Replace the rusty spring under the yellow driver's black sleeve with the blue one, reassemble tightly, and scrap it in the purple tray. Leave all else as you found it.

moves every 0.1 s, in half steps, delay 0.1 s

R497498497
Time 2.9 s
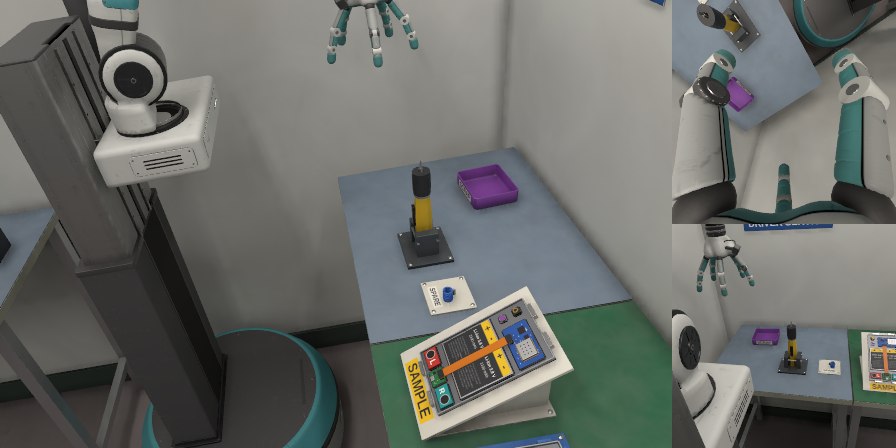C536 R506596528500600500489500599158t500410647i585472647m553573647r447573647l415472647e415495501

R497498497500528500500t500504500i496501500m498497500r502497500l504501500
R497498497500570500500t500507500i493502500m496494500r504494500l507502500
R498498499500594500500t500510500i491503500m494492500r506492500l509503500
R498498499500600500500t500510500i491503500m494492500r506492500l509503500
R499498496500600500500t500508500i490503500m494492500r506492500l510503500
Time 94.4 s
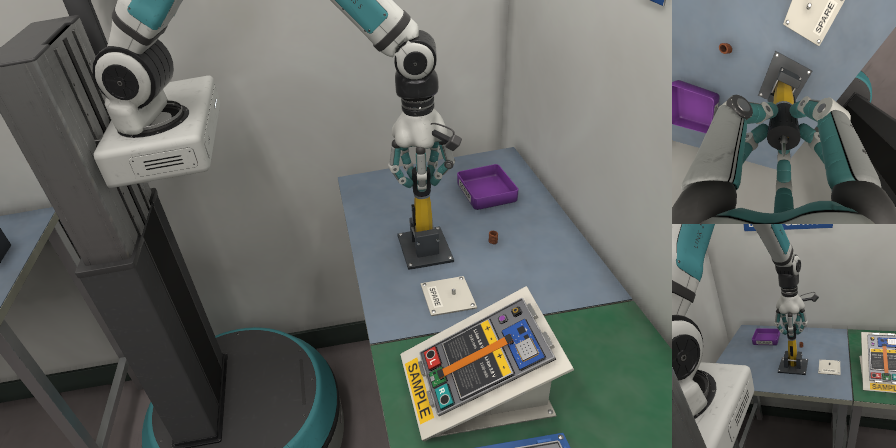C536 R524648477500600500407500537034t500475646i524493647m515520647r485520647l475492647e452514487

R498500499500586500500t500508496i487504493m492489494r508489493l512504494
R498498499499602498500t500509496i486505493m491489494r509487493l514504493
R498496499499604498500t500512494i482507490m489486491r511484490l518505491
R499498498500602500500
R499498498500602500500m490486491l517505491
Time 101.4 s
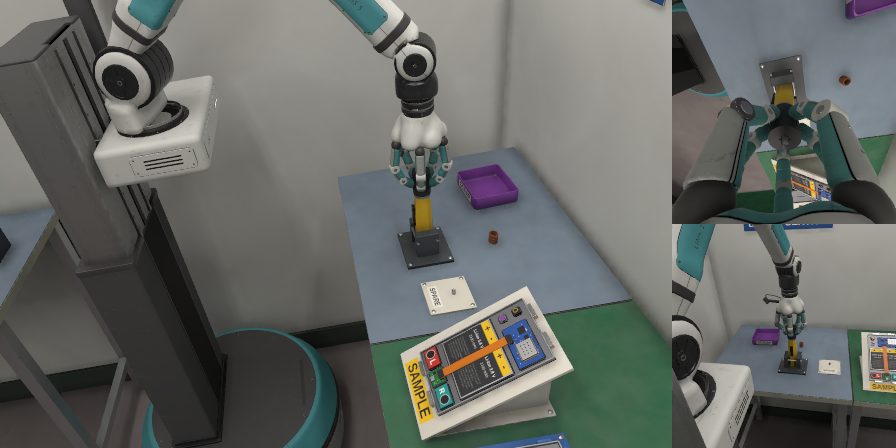C536 R524649478500600500543501410028t500478646i522494646m514518646r486517646l480493645e452515487

R499496498498578501500
R499496498499568498500
R499496498499564498500
R499496496500556500500i461510470r526470471
R499496496500538500500
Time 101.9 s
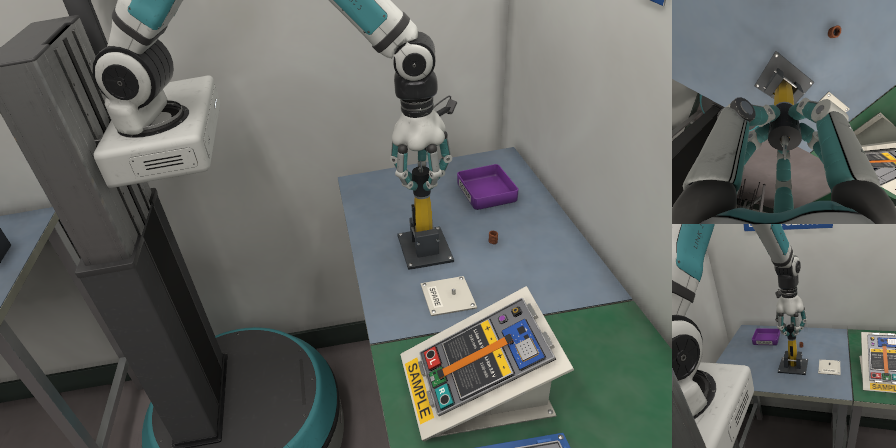C536 R524649478500600500475500403028t500478646i521493646m514518646r487518646l480494645e452514487

R499496496500526500500
R499496496500522500500
R499496496500522500500i462514470m474470470r523468471l536508472
R499496496500520500500i463515470m472471470r522468471l536506472
R499496496500520500500m471472471r521467471l537504472
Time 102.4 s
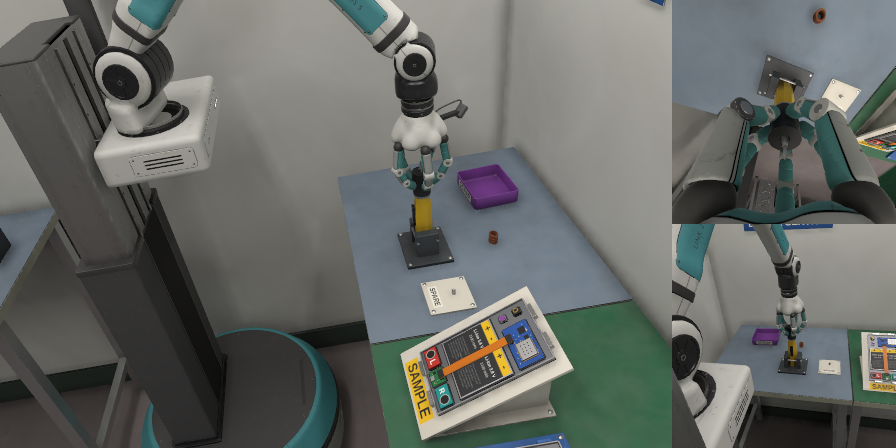C536 R524649478500600500451500413029t500478646i520490646m517516646r490520646l479497645e452514487

R499496496500522500500
R499496496500522500500i464518470m470473471r520466471l538503472
R499496496500522500500
R497496497500522500500m470474470r519466471l538502471
R497496497500522500500
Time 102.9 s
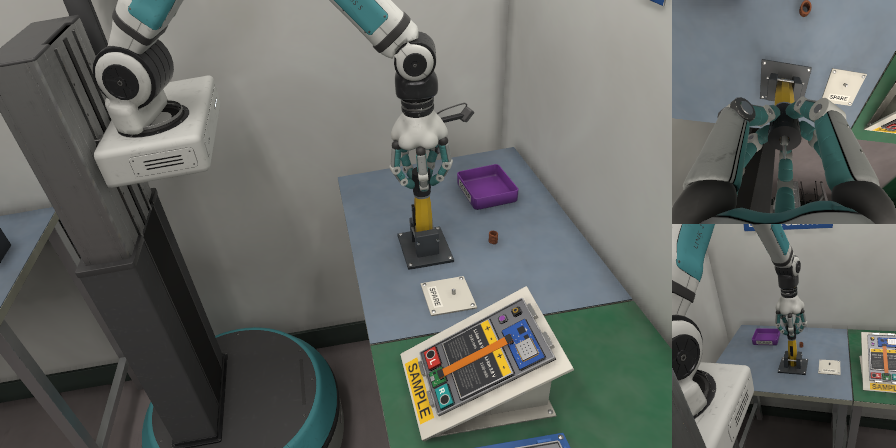C536 R524649478500600500435500424028t500478646i520490646m516516646r489519646l479496645e452514487

R497496497500522500500i465519470m470474470l538501471
R497496497500522500500
R497496497500520500500i465520470m468475470r518465471l539500471
R499496496500516500500i466522470r517464471l539498471
R499496496500512500500t501528482i466523470m466477470r516464471l539496471
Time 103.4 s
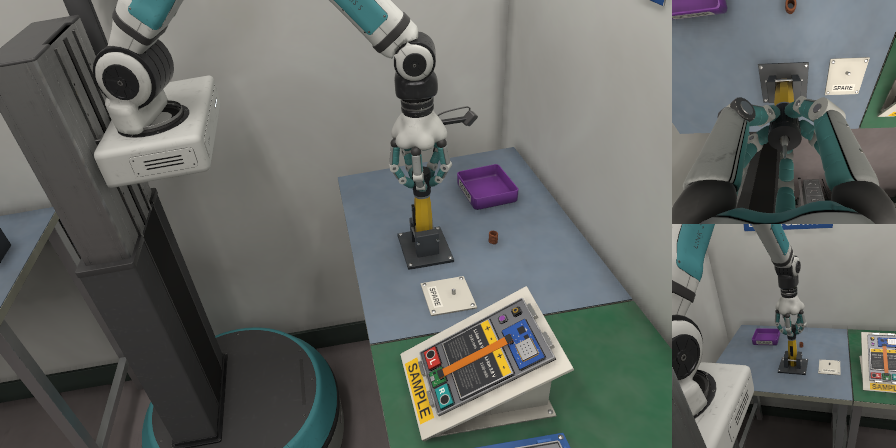C536 R524649478500600500422500437028t500479646i519489646m517515646r491520646l479497645e452514487

R497496497500510500500
R497496497500512500500t501528482i467525470m465478470r514463471l540494471
R497496497500512500500t501528482m464478470l540493471
R497496497500510500500t501528482i468526470r513462471l541492471
R498498499500500500500t501528482i468527470m463479470l541491470
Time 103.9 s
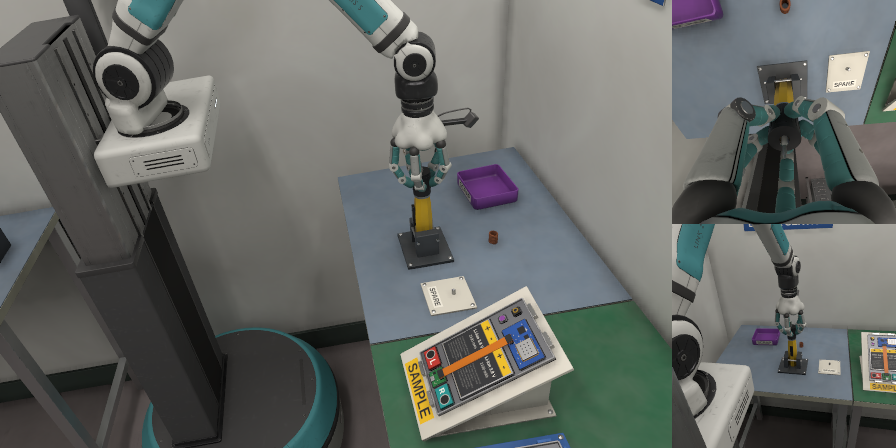C536 R524649478500600500419500442028t500478646i519488646m518515646r491520646l478498645e452514487

Rt501528482i468528470r512461471l541490470
Rt501528481m463479469r512461470l541489469
Rt501528481i469529469m462479469l542488469
Rt501528482r512461470
Rt501526484i469526471m465478470r514463471l541491470
Rt500512494i484514490m482488490r508483491l521499489
Rt500500499i499500500m500499500r500500501l501500500
Rt500499500i501500500m500501500r499500500l500499500
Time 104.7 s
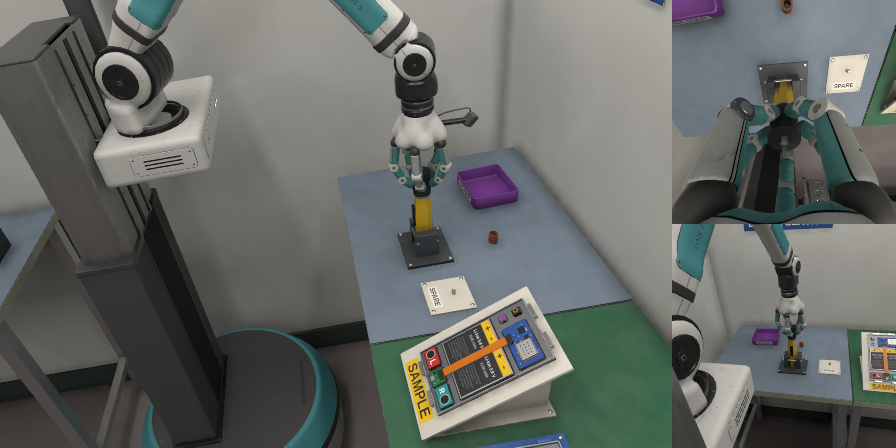C536 R524649478500600500421500439029t500478646i519488646m518515646r491521646l478498645e452514487

Rl500499500
Rt500500499i501502499m499501499r499500499l500499499
Rt500499499i501501499m499502499r498500499l499498499
Rt500495500i506500500m501506500r495504500l495496500
Rt500492500i510501500m502509500r492505500l492493500
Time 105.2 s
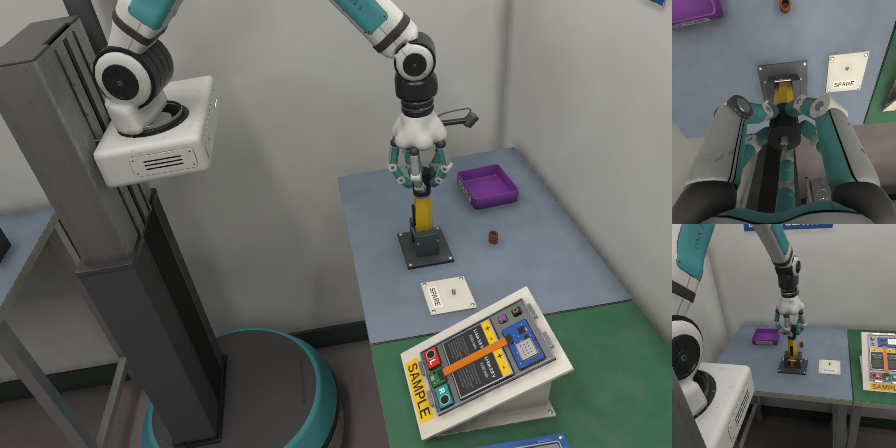C536 R524649478500600500419500441035t500475646i522487646m519518646r489522646l475497645e452514487

Ri509502501m501508501r493504501l494494501
Ri505502501m500504501r496501501l497496501
Ri501501500l500498501
Rt500500501m499500500
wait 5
R498496499
R498476499
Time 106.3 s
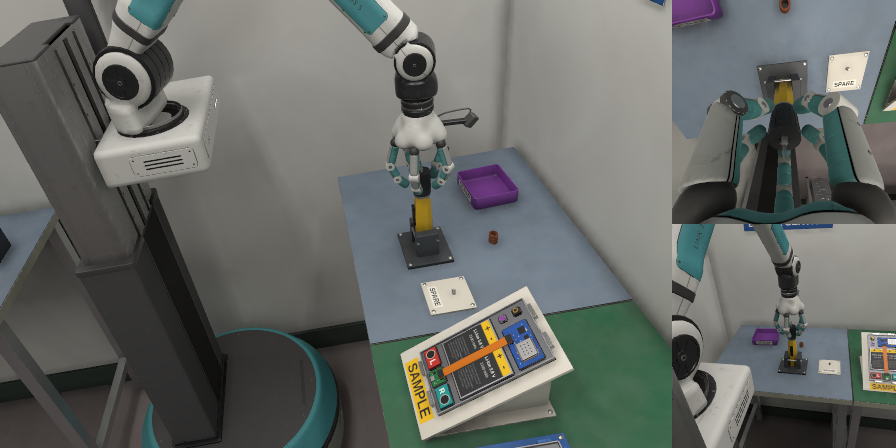C536 R524649478500600500419500441048t500468647i530490646m519526647r482526647l470490647e452514487

R498446499
R500418500
R502402499t500501500r500499500
R518412499i499501500m499499500l501500500
R541434497
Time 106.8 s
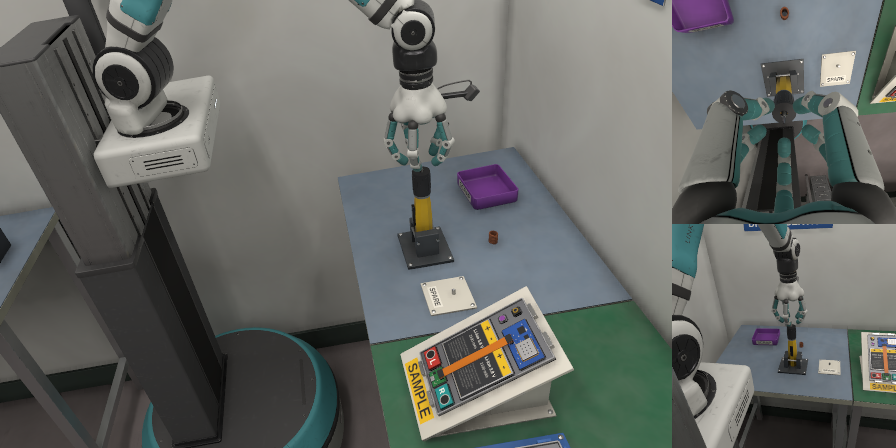C536 R524633478501600500419500441048t500468647i530490646m519526647r482526647l470490647e444508488

R570470497
R590502496
R594534494
R584556495
R567576496
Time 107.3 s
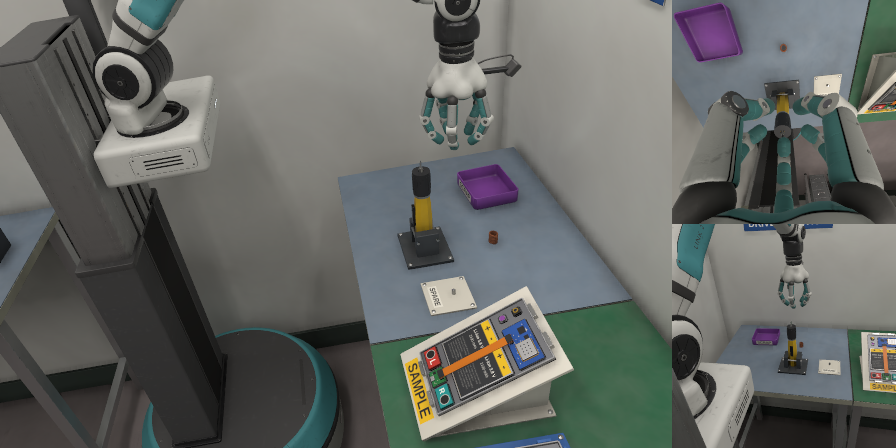C536 R544627477500600500419499441046t500469647i529491646m518525647r482525647l470490647e455517487

R553588498
R541598499
R529602498
R520604498
R514606498
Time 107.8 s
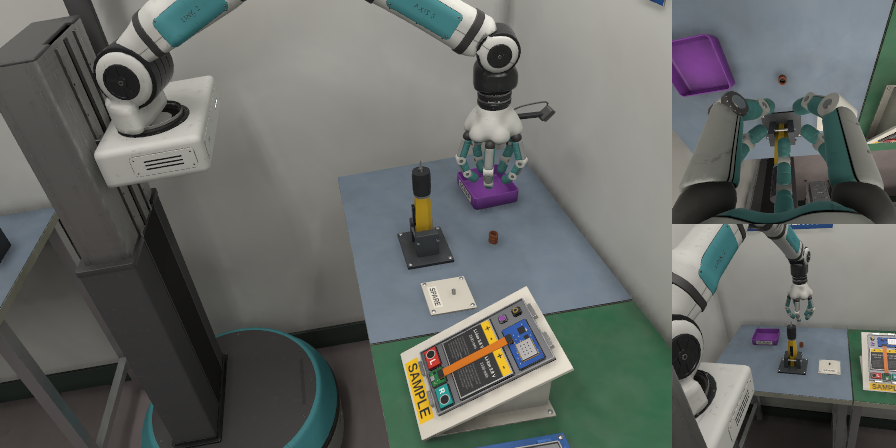C536 R559652476499600500419499441046t500469647i529491646m518525647r482525647l470490647e471539486

R508600498
R502588499
R500564500
R498540501
R498518499
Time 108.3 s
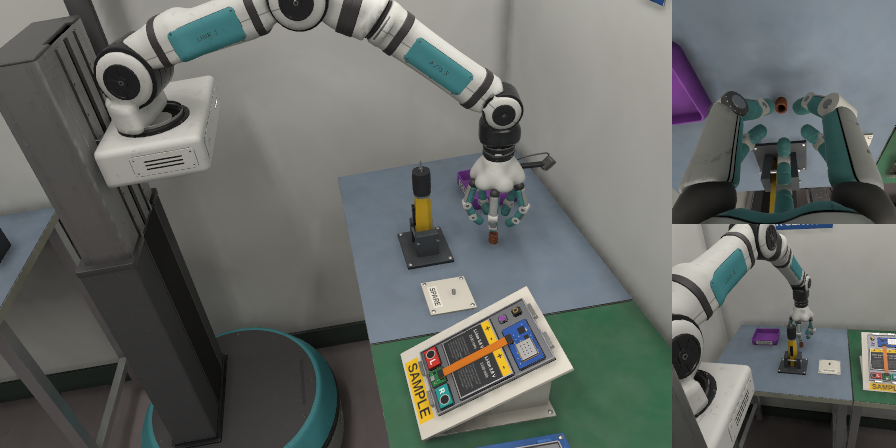C536 R561678476500600500419500441046t500469647i529491646m518525647r482525647l470490647e478556485

R499506498
hold
hold
hold
R498514501t500503500i498501500m499498500r502497500l502501500
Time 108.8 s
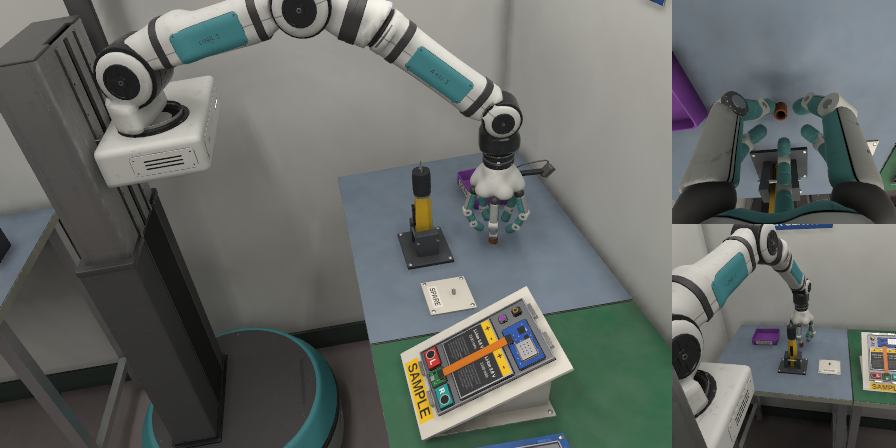C536 R562681476500600500419500441046t500469647i529491646m518525647r482525647l470490647e479559485

R499530502t500506500i496501500m497496500r503495500l504502500
R499532502r503495500l505502500
R498524501t500506500i496501500m497496500r504495500l505502500
R498512499t500506500i496501500m497496500r504495500l505501500
Rt500506500i496501500m497496500r504495500l505501500
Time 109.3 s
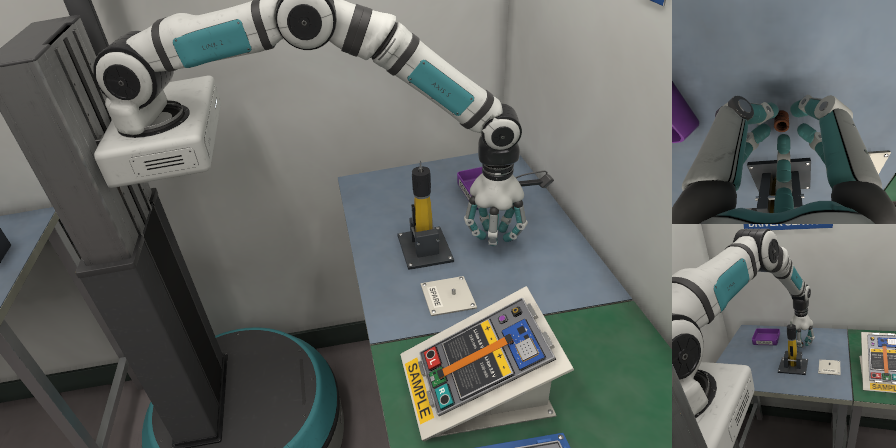C536 R562688476500600500419500441033t500476647i525492646m515520647r486519647l476492647e480564485

Rt500506500i496502500m497496500r504495499l505502500
Rt500506500i496502500m497496500r504495499l505502500
Rt500506500i496502500m497496500r504495500l505502500
Rt500502500i495501500m497496500r500499500l505502500
R498500499t500500499i495501500m497496499r499500499
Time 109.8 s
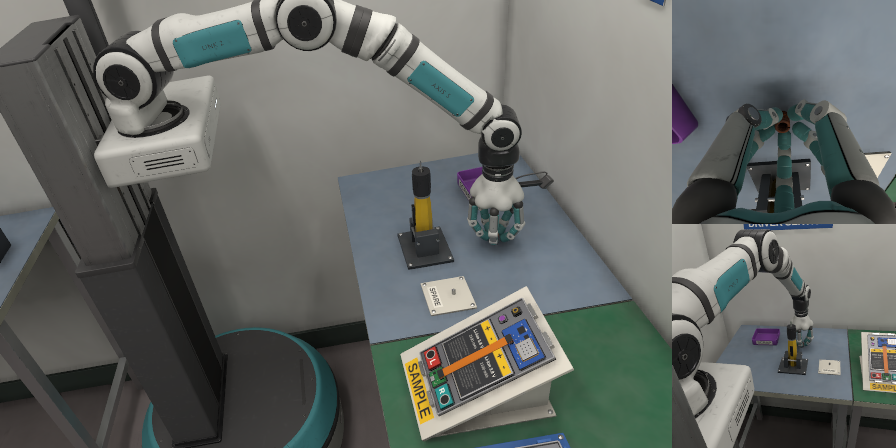C536 R562688476500600500419500441019t500484648i519494647m511515647r490514648l482494647e480564485

Ri495501500m496495500l500500499
Ri495502500m499499500
Ri495502500
R498498501t500504498i495502497m496494496r503496498l507502497
Rt500512493i485505490m489484489r510486491l518506490
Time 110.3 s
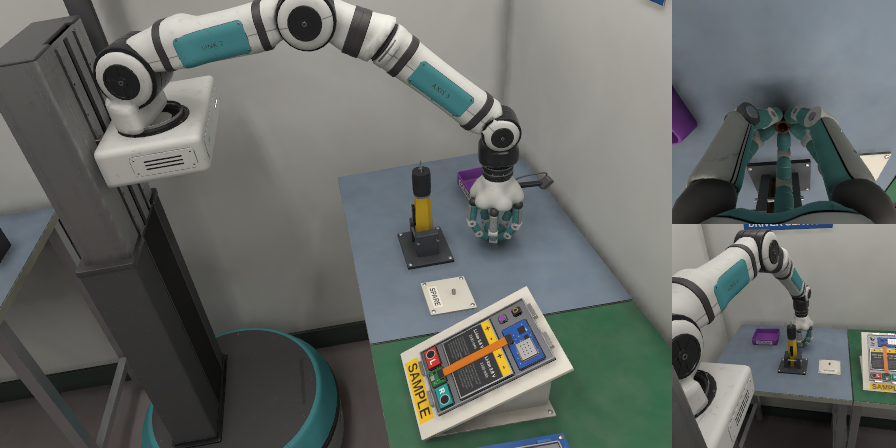C536 R562688476500600500419500441018t500483647i514496648m509513647r489515647l482494647e480564485

Rt500519489i476508482m484477481r516478483l528509482
Rt500520487i474508480m482476479r516477480l529510479
R498484501i475508481r515477481
R498458501t500519488i476509481m482479480l530508479
R500440515i477510482r512476482l530506479
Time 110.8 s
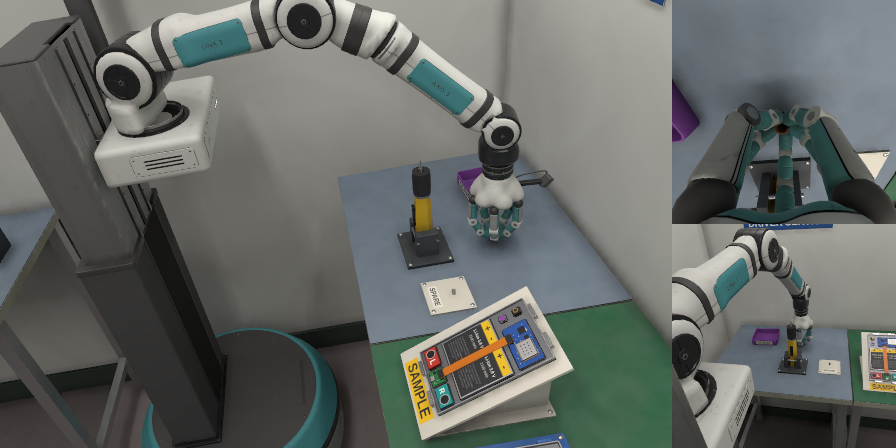C536 R562686476500600500419500441012t500485645i511495645m509509646r493514645l483497646e480563485

R504434538m481480481
R509442562
R515456583
R516472595
R517480599i477511482m481480481r511475482l530505480
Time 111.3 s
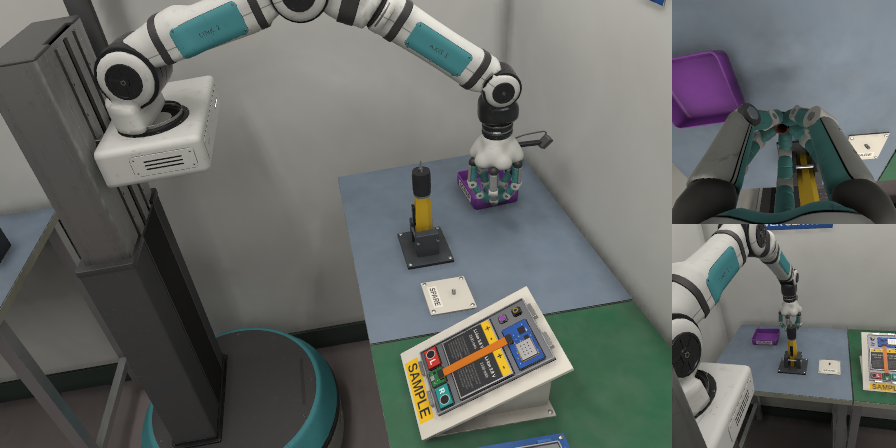C536 R565671492500600499419500441012t500485646i511495645m508509646r492513645l483496646e478554492

R515486598
R515488600
R514492594
R513496582
R508498560i478509483m482481482r513475481l531508478
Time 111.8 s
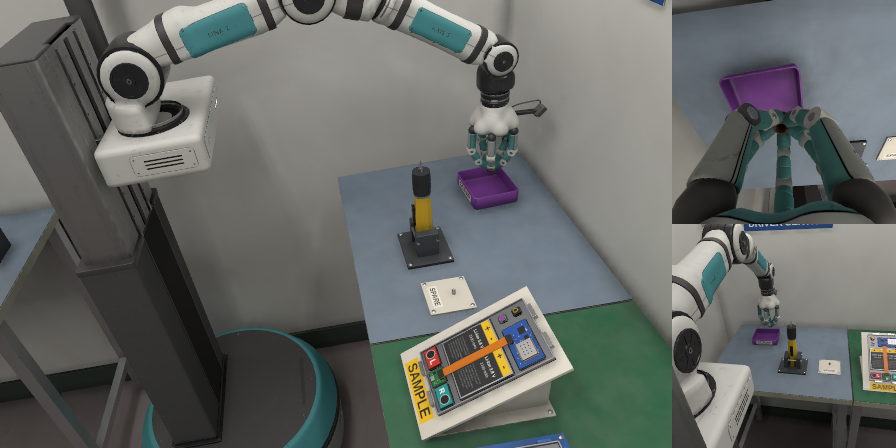C536 R569669519500600499419500441012t500485646i511497645m506509646r490512646l483494647e479559506

R506498536
R502496516i479507484m484480482l531510478
R499496504
R498498501t499519488i479505485r515476480l531511477
hold
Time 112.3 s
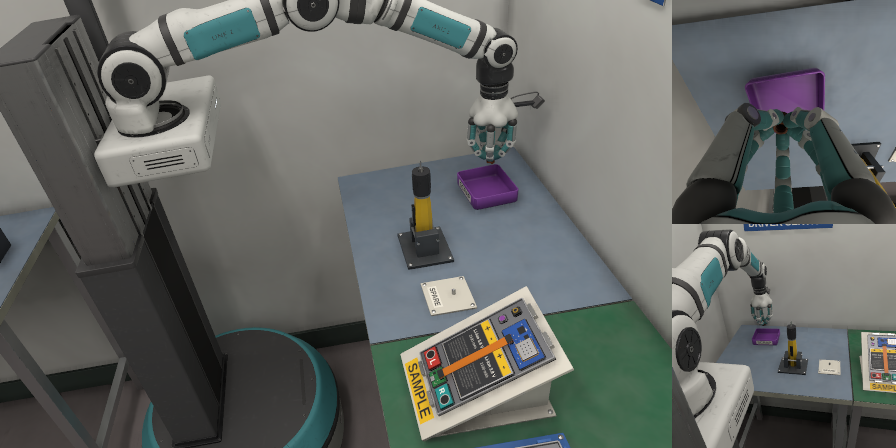C536 R571669527500600499419500441012t500485646i510498644m505510645r489512646l483493647e479564510

hold
R497498497
Rt499520488i479504486m485481483l531511477
R496508493
R491528490t499520487l531512476
R489548489
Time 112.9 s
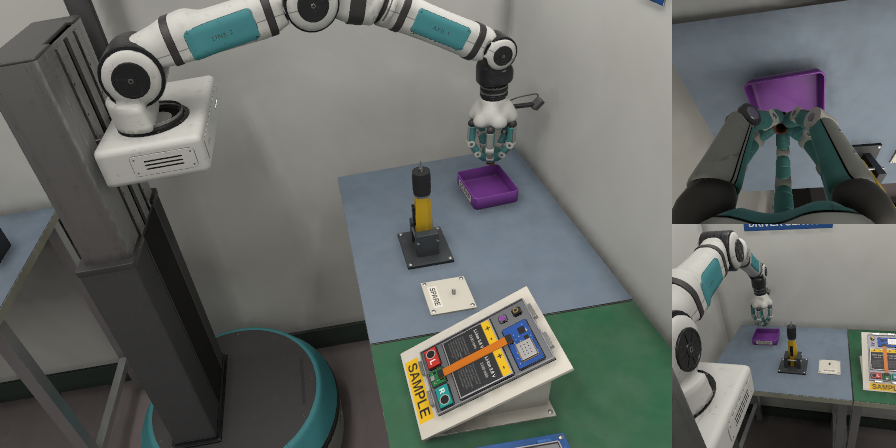C536 R571670526500600500419500441012t500485646i510497645m506510645r489512646l482494647e479564510

R490560488t499520487i480504486
R493558491t499520487m485481484r515475479
R495546495t499520487l532511476
R498530499t499520487
R498520499t498520487i480503487
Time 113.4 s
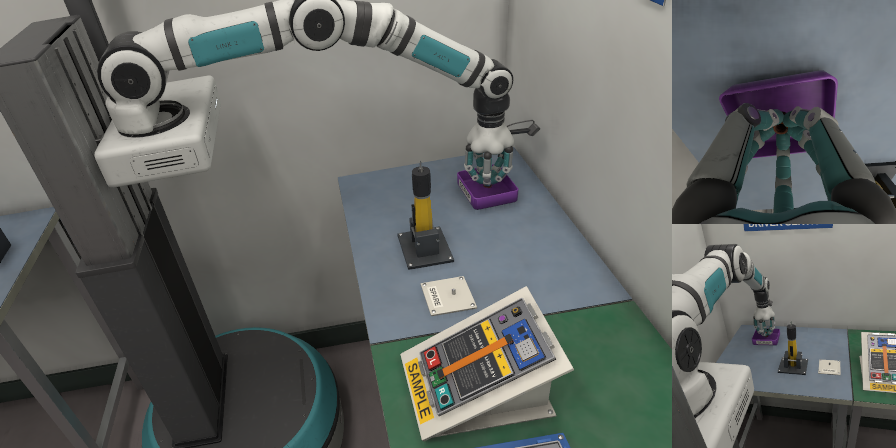C536 R569685525500600500419500441012t500485646i510497645m506510646r490512646l482494647e480573509

R499508498t499510494i489502494m492490493r508486491l518506490
Rt500501500i500501500m500499500r500499500l501500500
Rt500499500i500500499m500501500r499500500l499500500
Ri500500499r500500499
Rt500500499i500500499m500500499r500500499l500500499
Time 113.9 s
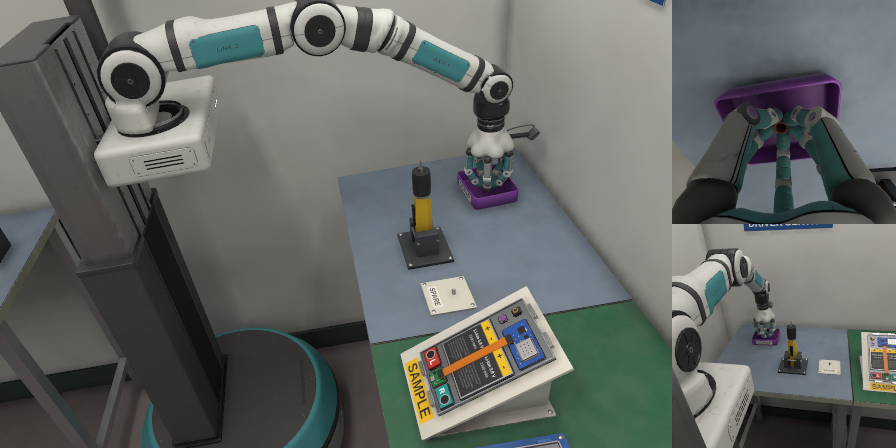C536 R569687524500600500419500441016t500483647i512496645m507511647r489514647l480493648e480575509

Rt500499499i501500499m500501499r500500499l500500499
Rt500496500i505498500m503504500r497503500l496499500
Rt500494500i508497501m506507500r497505500l497499499
hold
Rt500499501m503503501r500502501l501500500
Ri502499501r501500501
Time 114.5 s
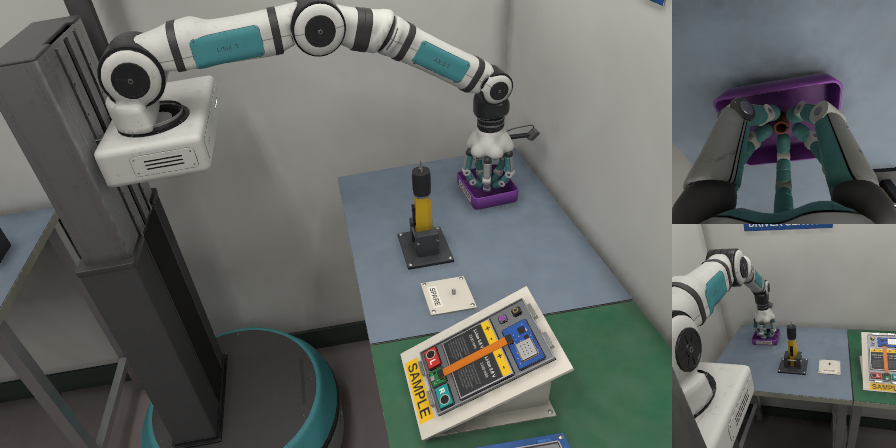C536 R569687525500600500419500441028t500478646i519494645m512517646r486518646l478493647e480576510

Rt500501500
hold
hold
R498474499
R498448499
R498424499
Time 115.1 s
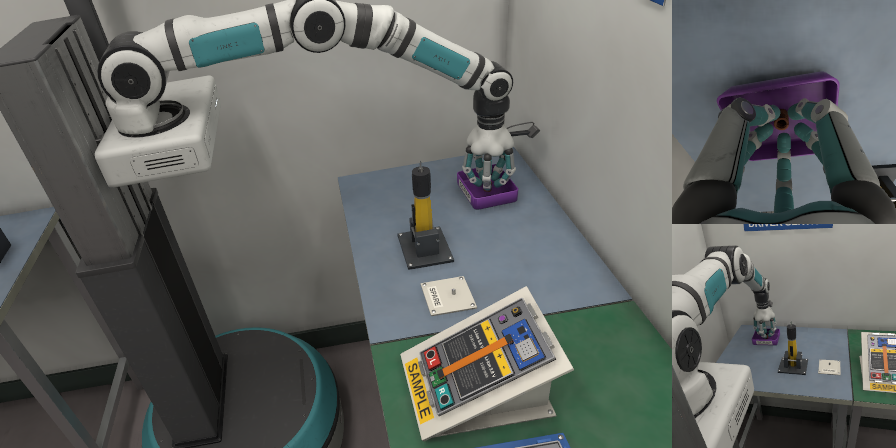C536 R569684525500600500419500441028t500478646i521493646m513518647r487518647l479493647e480574510

R495412497t500498500i502500500m501502499r499501499l499500499
R491406496t500495500i505499500m503504499r497504499l495499499
R482408497t500491500i508497500m505507500r495507500l492498500
R474416495t500491500i509497500m506508500r494508500l491497500
R469426494
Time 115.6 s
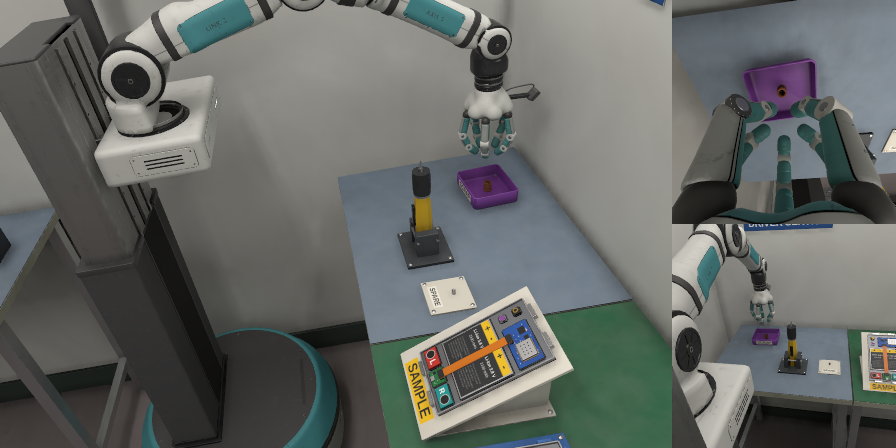C536 R567660524501600500419500441040t500471646i526491646m516522646r484523646l474492646e477554509

R471446494m502503500r498503500
R480464495
R489482497
hold
hold
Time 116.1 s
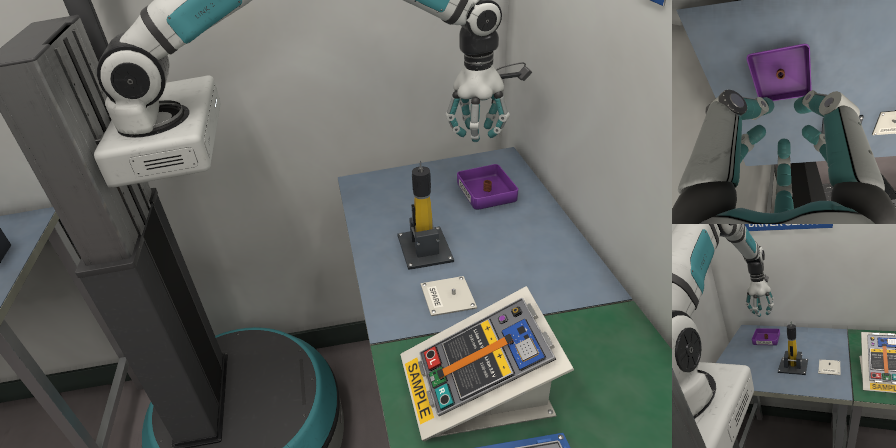C536 R561650524501600500419500441049t500467646i531490646m519526646r481526646l469490646e471541508

hold
hold
hold
hold
hold
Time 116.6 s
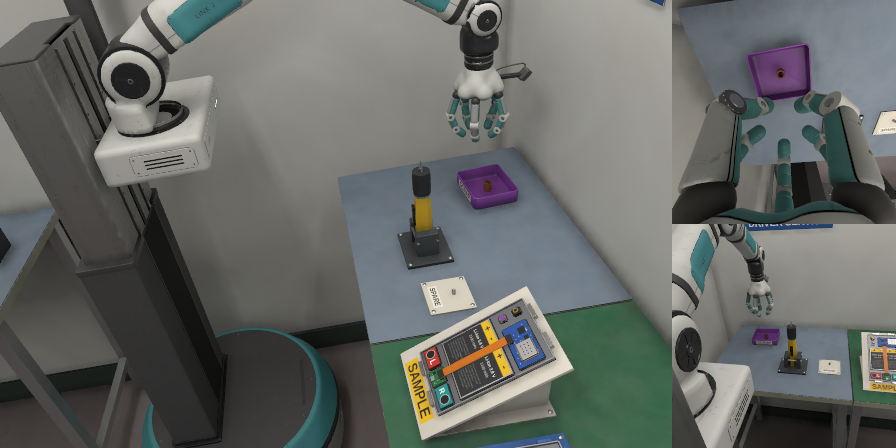C536 R561650524500600500419500441049t500467646i531490646m519526646r481526646l469490646e471541508

hold
hold
hold
hold
hold
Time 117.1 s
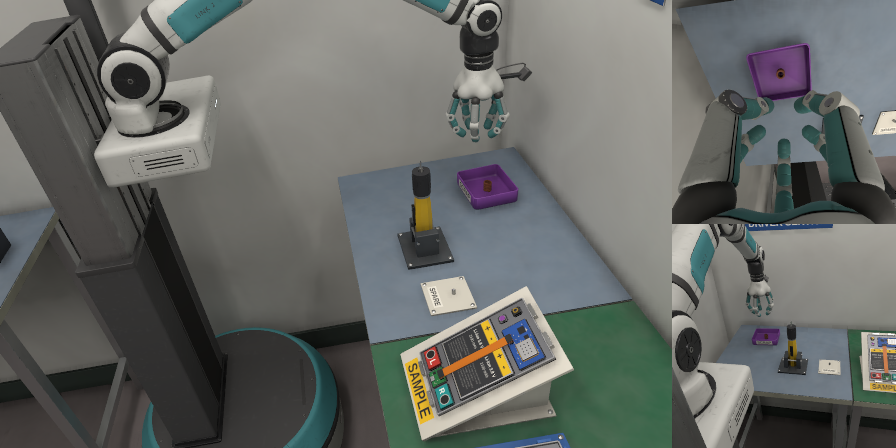C536 R561650524500600500419500441049t500467646i531490646m519526646r481526646l469490646e471541508

done
